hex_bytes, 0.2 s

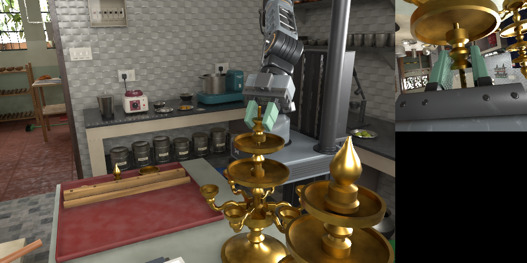R 124 184 626, -37 74 -56, 83 -1 -56, 29. Base. Camera 528, -1 31 95, 100 3 0

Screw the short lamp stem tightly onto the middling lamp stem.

8227FA829800800800FFB800800800
